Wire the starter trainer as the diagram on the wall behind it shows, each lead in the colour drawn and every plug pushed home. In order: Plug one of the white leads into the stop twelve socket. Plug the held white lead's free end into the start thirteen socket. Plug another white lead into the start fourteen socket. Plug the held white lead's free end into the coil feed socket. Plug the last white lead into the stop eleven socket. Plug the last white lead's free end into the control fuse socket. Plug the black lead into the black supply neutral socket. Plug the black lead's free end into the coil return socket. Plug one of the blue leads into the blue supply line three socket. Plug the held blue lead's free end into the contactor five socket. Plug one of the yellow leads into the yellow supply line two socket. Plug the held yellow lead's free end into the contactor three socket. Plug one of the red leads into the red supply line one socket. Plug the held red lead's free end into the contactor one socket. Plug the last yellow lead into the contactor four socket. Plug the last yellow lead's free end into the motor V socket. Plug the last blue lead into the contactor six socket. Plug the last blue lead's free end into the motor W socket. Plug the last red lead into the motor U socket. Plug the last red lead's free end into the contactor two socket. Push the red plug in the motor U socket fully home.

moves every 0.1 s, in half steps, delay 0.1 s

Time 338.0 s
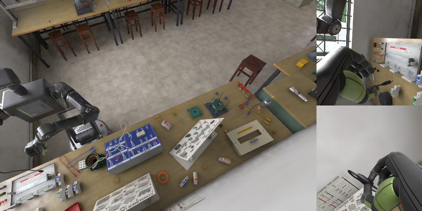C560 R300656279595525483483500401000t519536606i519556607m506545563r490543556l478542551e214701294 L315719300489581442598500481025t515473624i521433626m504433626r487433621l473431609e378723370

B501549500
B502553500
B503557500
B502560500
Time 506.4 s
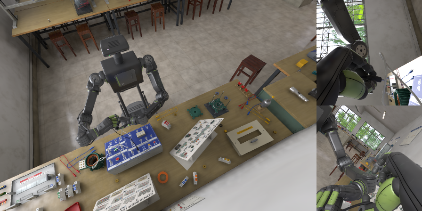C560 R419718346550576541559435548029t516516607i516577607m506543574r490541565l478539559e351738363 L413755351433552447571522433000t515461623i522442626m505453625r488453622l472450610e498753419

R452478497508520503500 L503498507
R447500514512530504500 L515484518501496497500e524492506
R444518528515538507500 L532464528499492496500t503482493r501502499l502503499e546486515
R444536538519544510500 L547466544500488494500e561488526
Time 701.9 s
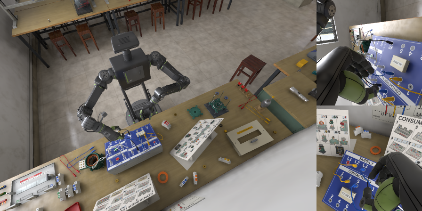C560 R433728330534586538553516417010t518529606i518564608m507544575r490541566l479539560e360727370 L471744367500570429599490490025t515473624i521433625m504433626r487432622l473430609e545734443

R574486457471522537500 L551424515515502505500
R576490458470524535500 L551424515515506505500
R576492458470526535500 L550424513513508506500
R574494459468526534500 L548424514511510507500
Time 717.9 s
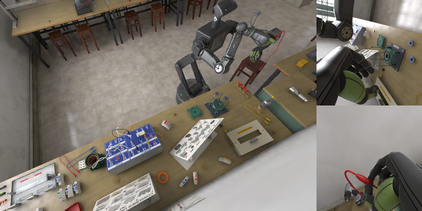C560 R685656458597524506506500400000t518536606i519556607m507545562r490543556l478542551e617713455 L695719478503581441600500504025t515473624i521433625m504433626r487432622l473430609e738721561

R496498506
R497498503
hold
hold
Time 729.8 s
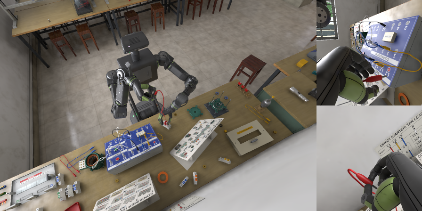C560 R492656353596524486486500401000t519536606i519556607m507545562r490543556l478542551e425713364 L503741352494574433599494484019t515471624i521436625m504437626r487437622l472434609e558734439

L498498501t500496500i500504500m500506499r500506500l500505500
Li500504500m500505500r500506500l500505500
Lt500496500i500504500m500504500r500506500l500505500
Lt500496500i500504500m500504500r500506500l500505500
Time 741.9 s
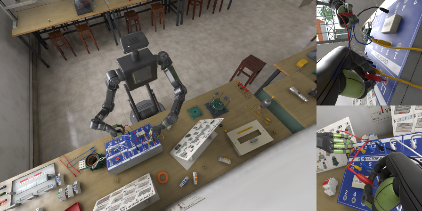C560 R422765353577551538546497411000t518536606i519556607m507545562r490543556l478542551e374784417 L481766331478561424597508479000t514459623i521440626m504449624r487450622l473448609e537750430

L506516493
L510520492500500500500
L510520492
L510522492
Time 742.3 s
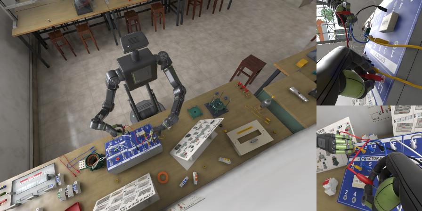C560 R422764353577551538546497411000t518536606i519556607m507545562r490543556l478542551e374784417 L481768330477560423597509478000t513457622i521439626m504449624r487450622l473448609e536751429

L508522493
L508518493
L509508495
L511510494
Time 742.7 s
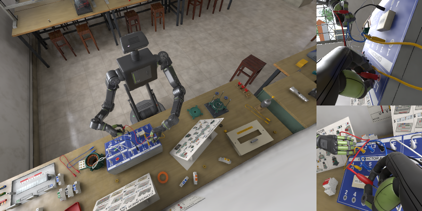C560 R422765353577551538546497411000t518536606i519556607m507545562r490543556l478542551e374784417 L482770329477560423597509478000t512456622i521438626m504449624r487450622l473448609e535751429

L507514497
L504516500
L506514500
hold
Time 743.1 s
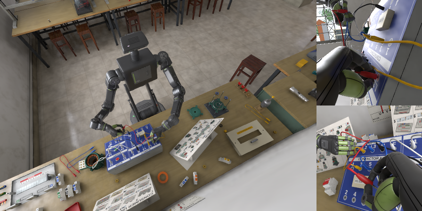C560 R422765353577551538546497411000t518536606i519556607m507545562r490543556l478542551e374784417 L481771328477560423597509478000t512455621i521440626m504448624r487450622l473448609e534752429

L505498507
L499488513
L499488513
hold
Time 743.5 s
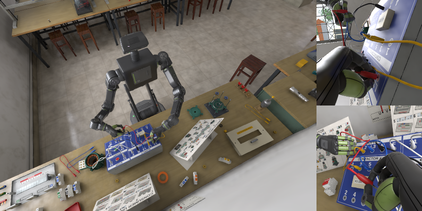C560 R422765352577551538546497411000t518536606i519556607m507545562r490543556l478542551e374784417 L481770328478560423597508478000t513456622i521440626m504448624r487450622l473448609e535752429

hold
L500494506
R501496504 L501496504m501503499r500501500
Lt503494498i499509497m500499500r500497500l499497500
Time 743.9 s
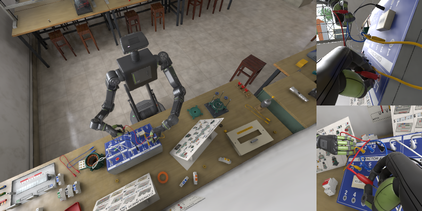C560 R422765352577551538546497411000t518536606i519556607m507545562r490543556l478542551e374784417 L481770328478560423597508478000t513456622i521441626m504449624r487450622l473448609e535751429

Lt502507501i500500499m500491501r500492500l500492500
Lt502516502i500494499m500485501r500481501l500484500
Lt502517502i500493499r500486500l500487500
Li500493500l500491500
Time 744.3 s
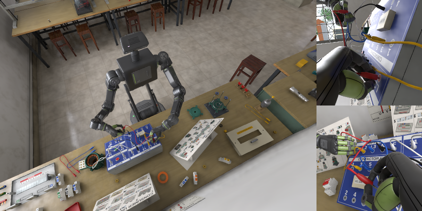C560 R422764353577551538546497411000t518536606i519556607m507545562r490543556l478542551e374784417 L481770329478560423597508478013t515466623i521437625m504438625r487437623l472436610e535751429

Lt500505501i500494500
hold
L501498502499500498500i500498500
L497494508496496489500
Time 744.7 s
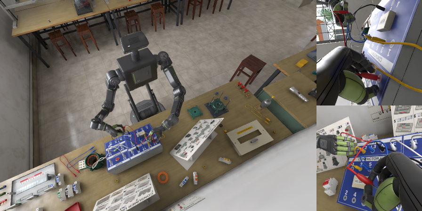C560 R422764353577551538546497412000t518536606i519556607m507545562r490543556l478542551e374784417 L481770329478560423597508478025t515473624i521431625m504433625r487433622l472431609e535751429

L493488515490494478500e524486506
L491484521486494475500i499501501
L493484520489494476500
L495490515492496486500t500499500i500502501
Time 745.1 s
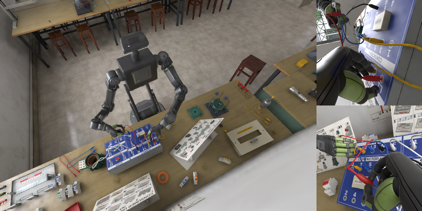C560 R422764352577551538546497412000t518536606i519556607m507545562r490543556l478542551e374783417 L481768331490557419598492482026t515474625i521431626m504433625r487433622l472431609e540748431

Li500502500
hold
hold
hold
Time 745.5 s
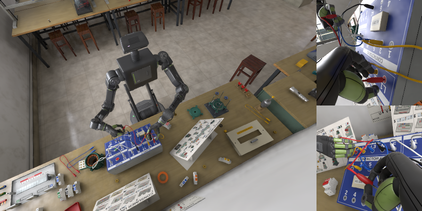C560 R422765352577551538546497411000t518536606i519556607m507545562r490543556l478542551e374783417 L480767332494556417598487484024t515473625i520433626m504433625r487433622l472431609e541748431

L502498499
L504498499
L504496499499500498500
hold
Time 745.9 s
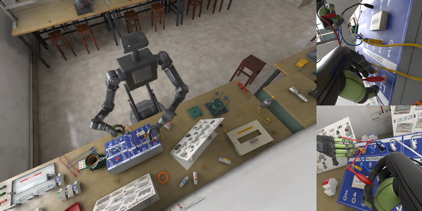C560 R422764353577551538546497411000t518536606i519556607m507545562r490543556l478542551e374783417 L481767331494556417598487484024t515473625i520433626m504433625r487433622l472431609e541748431

L501498502
hold
Lt500494500i501507500m500505500r500506500l500506500
hold
Li500507500m500505500r500506500l500506500
Lt500495500i500507500m500505500r500506500l500506500
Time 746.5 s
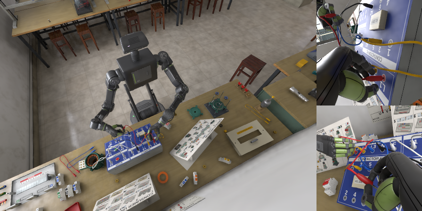C560 R422765353577551538546497411000t518536606i519556607m507545562r490543556l478542551e374783417 L481767331494556417598486484014t515468625i521439626m504438625r487438622l472436610e541748430

Lt500495500i500507499m500505500r500506500l500506500
Lt500495500i500502499m500505500r500506500l500506500
Lt500499500m500505500r500506499l500506500
Lm500505500r500506499l500506500
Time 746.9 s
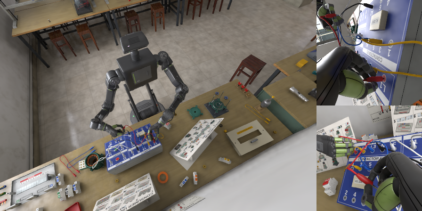C560 R422765353577551538546497411000t518536606i519556607m507545562r490543556l478542551e374783417 L481767331494556417598486484007t515464625i521442626m504444625r487445622l472443610e541748430

Lm500505500r500506500l500506500
Lm500505500r500505500l500505499
Lm500506500
Lt500494498i500503499m500501499r501500500l501500500
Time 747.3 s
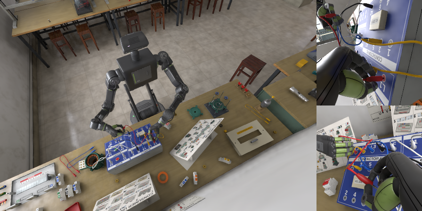C560 R422765353577551538546497411000t518536606i519556607m507545562r490543556l478542551e374783417 L481767331494556417598486484005t515465625i521441626m504449626r487452622l472450609e541748430

Lt501485496i499508498m500503498r500499500
Lt502479493i499512496m500504497
Lt502480493
Lt502481492i499514495r500501500l500501500
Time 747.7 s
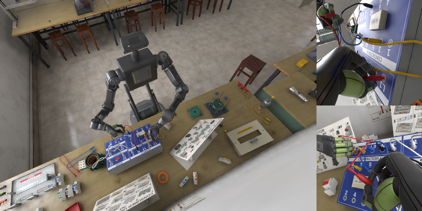C560 R422764353577551538546497411000t518536606i519556607m507545562r490543556l478542551e374783417 L481767331494556417598486484000t515460624i521440626m504451625r487452622l473449610e541748430

Lm501504498
Lt502481492
Li499515495
Lt503481492
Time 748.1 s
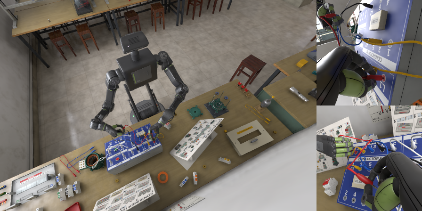C560 R422765353577551538546497411000t518536606i519556607m507545562r490543556l478542551e374783417 L481767331494556417598486484000t515459624i521440626m504452625r487452622l473450610e541748430

L506504498t503480492
L508510493i498516494
L510516492
L512520491502498499500
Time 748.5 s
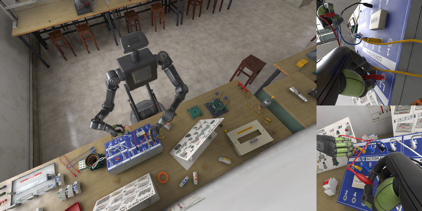C560 R422764353577551538546496411000t518536606i519556607m507545562r490543556l478542551e374783417 L481767331494555417598487484000t515459624i521439627m504452625r487453622l473450610e540748430

L512520491
L512520491
L513520489
L511516489
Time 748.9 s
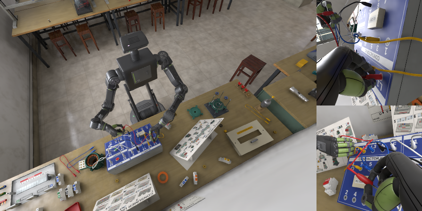C560 R422764353577551538546496411000t518536606i519556607m507545562r490543556l478542551e374783417 L482769330494556417598487484000t515458623i521438627m504451625r487453622l473450610e539749430

L511518494
L507522497
L509522495
L509518495
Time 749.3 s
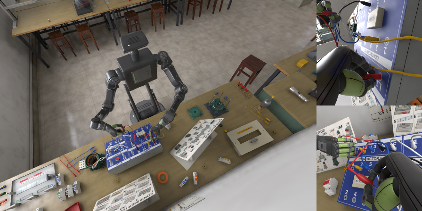C560 R422764353577551538546496411000t518536606i519556607m507545562r490543556l478542551e374783417 L482769330494555417598487484000t514457623i520438627m504451625r487453622l473450610e539749430

L504508500
L500498506
L500498506
hold
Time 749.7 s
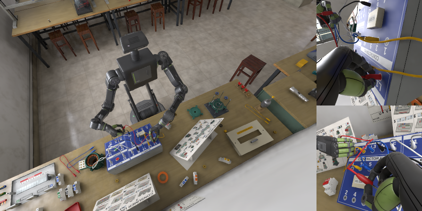C560 R422765352577551538546497411000t518536606i519556607m507545562r490543556l478542551e374783417 L481769330494556417598487484000t515458623i521438627m504451625r487453622l473450610e540749430

hold
L501498504
L501498504
hold
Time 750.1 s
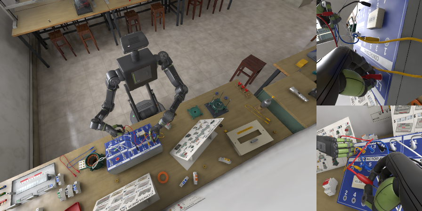C560 R422765352577551538546497411000t518536606i519556607m507545562r490543556l478542551e374783417 L481769330495556418598487484000t515458623i521438627m504451625r487453622l473450610e540749430

Lt502483492i500517494l499500500
Lt501492496i500511496m500497499r500494501l499495500
Lt501507500i500501498m500489500r500486501l499488501
Lt500515501i499495499m500484502r500483501l500482500
Lt500516501m500487501r501489499
Lt500511501i500495500m500490500r500492499
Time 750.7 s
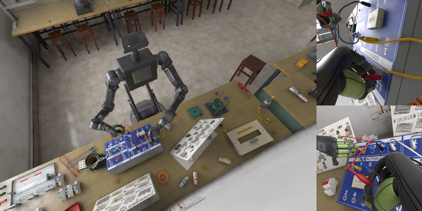C560 R422765352577551538546497411000t518536606i519556607m507545562r490543556l478542551e374783417 L481769330495556418598486484015t515467624i521436625m504439626r487438623l472436610e540749430

Lt500504500i500496499m500496499l500497499
Lm500498500
R501494502 L497492510t500499500l500499500
R501480504 L494476534i500501500
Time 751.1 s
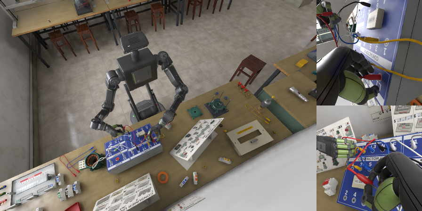C560 R422764353577551538546497411000t518536606i519556607m507545562r490543556l478542551e374783417 L482769330495556418598486484026t515474624i521431625m504433625r487433622l472431609e540749430

R501468504 L491462561i500502501
R500462504 L487452580501500502500
R500462504 L486450589503500503500
R501464504e500494478 L497448589506500504500
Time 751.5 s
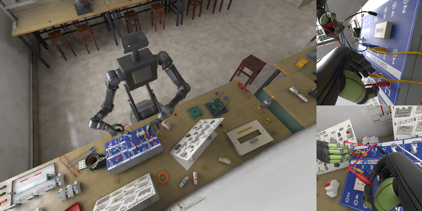C560 R422758353577551538546497411000t518536606i519556607m507545562r490543556l478542551e372781414 L479761343495556418598487485025t515473624i521433625m504433625r487433622l472431609e548748436

R505466502 L512450589509498507500e548486535
R511468502 L532450590513498512500
R518470502 L545450590516496513500
R522474500 L553452589516496513500
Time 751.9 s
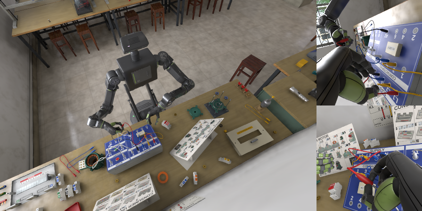C560 R424752352577551538546497411000t518536606i519556607m507545562r490543556l478542551e373780409 L483751362492561421599494486025t515473624i521433626m504433625r487433622l472431609e559745446

R523476500 L555452588516496515500
R526476501 L557452588516496515500
R528478500 L557452588518496514500
R527478498 L557452588518496514500
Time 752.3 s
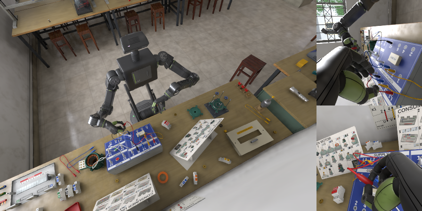C560 R429747352577551538546496411000t518536606i519556607m507545562r490543556l478542551e374778405 L494741381488569428599506489025t515473624i521433626m504433625r487433622l472431609e570741461

R527478498 L557452588518496514500
R528476500 L559452587516496515500
R524480502 L550456575516496513500
R513488501 L530474544510498509500
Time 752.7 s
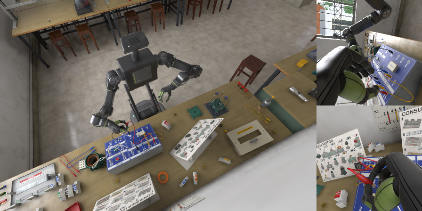C560 R435743351577551538546497411000t518536606i519556607m507545562r490543556l478542551e375777401 L506732400483575437598518494025t515473624i521433626m504433625r487433622l472431609e576736479

L509490514
hold
hold
hold
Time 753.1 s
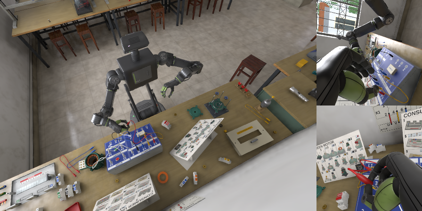C560 R436742351577551538546496411000t518536606i519556607m507545562r490543556l478542551e376777401 L508730403481577439598520495025t515473624i521433626m504433625r487433622l472431609e577735481

hold
R500498504
hold
R499498503
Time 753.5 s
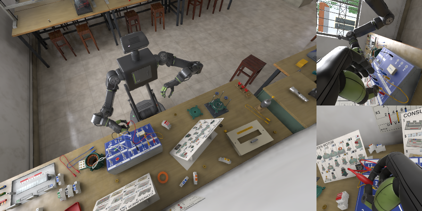C560 R436742351577551538546496411000t518536606i519556607m507545562r490543556l478542551e376777401 L508730403481577439598520495025t515473624i521433626m504433625r487433622l472431609e577735481

hold
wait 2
B496496500
B488486500
B477474500
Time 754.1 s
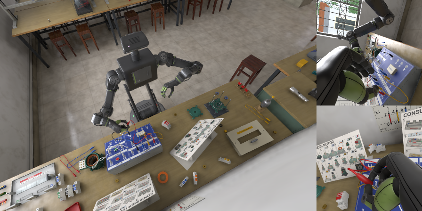C560 R435742352577552538546497411000t518536606i519556607m507545562r490543556l478542551e372777402 L507730404480577439598521495025t515473624i521433626m504433625r487433622l472431609e574735482

B469465500
B464460500
B464459500
B468464500
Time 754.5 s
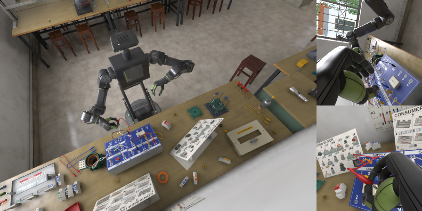C560 R411742358577551538546496411000t518536606i519556607m507545562r490543556l478542551e351777408 L483729410481577439598520495025t515473624i521433626m504433625r487433622l472431609e553735487

B476473500
B487486500
hold
hold
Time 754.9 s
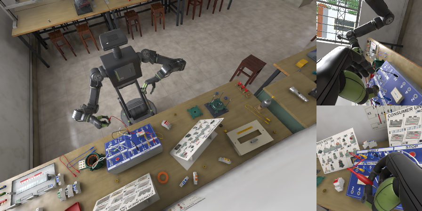C560 R401742361577551538546496411000t518536606i519556607m507545562r490543556l478542551e342777410 L472729413481577439598520495025t515473624i521433626m504433625r487433622l472431609e543735490

hold
hold
hold
hold
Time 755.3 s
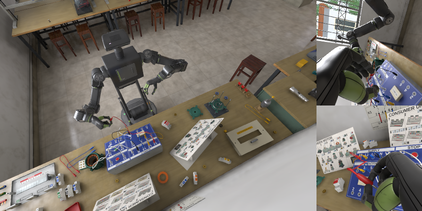C560 R403742360577551538546496411000t518536606i519556607m507545562r490543556l478542551e342777410 L475730412481577439598521495025t515473624i521433626m504433625r487433622l472431609e544735490

hold
hold
hold
hold
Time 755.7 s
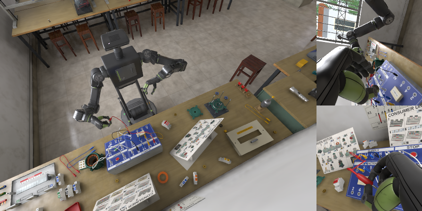C560 R403742360577551538546496411000t518536606i519556607m507545562r490543556l478542551e342777410 L475730412481577439598520495025t515473624i521433626m504433625r487433622l472431609e543735490

R541494512505510507500 L499498498
R584490524508518514500 L499498492
R603490529508520516500e535492468 L502498489
R603490529509520514500e549494464 L502498489
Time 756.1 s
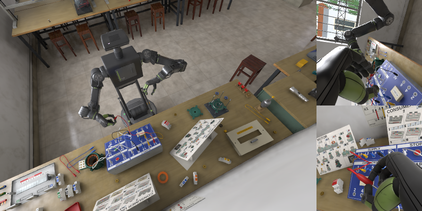C560 R417741363576556533537504407000t518536606i519556607m507545562r490543556l478542551e346776406 L475730410481577439598520495025t515473624i521433626m504433625r487433622l472431609e543736488

R600492533511520507500e558498472 L500496489
R598496538508516499500e565506484 L500496489
R595500541505514492500 L500498489
R594502544504512483500 L500498489
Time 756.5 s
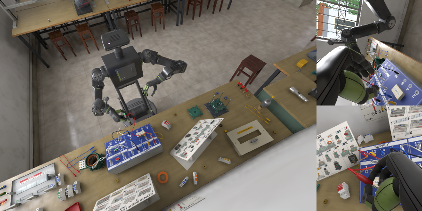C560 R438741370580554526525510404000t518536606i519556607m507545562r490543556l478542551e359777402 L475730408481577439598521495025t515473624i521433626m504433625r487433622l472431609e543736485

R591504547502510476500 L498498490
R589506550499508468500e544542565 L498498490
R584510552496506461500e510538571 L500496489
R580514553494506455500e489534573 L500496489
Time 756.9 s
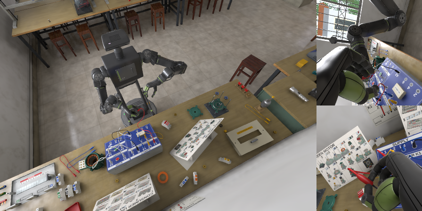C560 R459741380591535521520505402000t518536606i519556607m507545562r490543556l478542551e368785414 L476729405481577439598521495025t515473624i521433626m504433625r487433622l472431609e542736483

R578516554492506452500e486530576 L498498488
R572516554491506454500e494524575 L498498488
R542510538493504471500e498514550
R512504515e499506520
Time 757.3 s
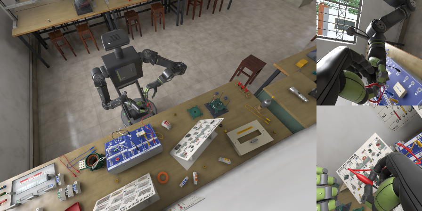C560 R473743391598509516516494402000t518536606i519556607m507545562r490543556l478542551e367790428 L476729403481577439598521495025t515473624i521433626m504433625r487433622l472431609e541736481

R498500501499500496500e499502503
Re498500501
hold
hold
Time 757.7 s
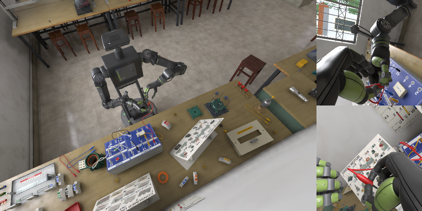C560 R473743391598507516516493402000t518536606i519556607m507545562r490543556l478542551e367790429 L476729403481577439598521495025t515473624i521433626m504433625r487433622l472431609e541736481

L498498501
R496500500
R495500498
hold
hold
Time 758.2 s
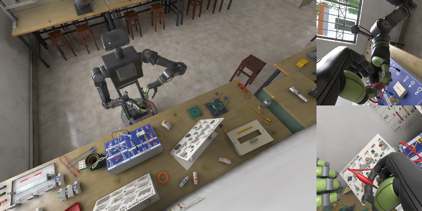C560 R473743390598507516516493402000t518536606i519556607m507545562r490543556l478542551e366790428 L476729403481577439598521495025t515473624i521433626m504433625r487433622l472431609e541736481

hold
L496500500
L493508488497500497500
L490518474493498494500
L487520466492498495500
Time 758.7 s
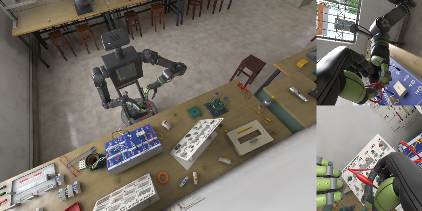C560 R473743390598507516516493402000t518536606i519556607m507545562r490543556l478542551e366790428 L475731400482576437598519495025t515473624i521433626m504433625r487433622l472431609e541737479

L488520464492498497500
L488516464494498496500
L492512467
L494504479497500499500
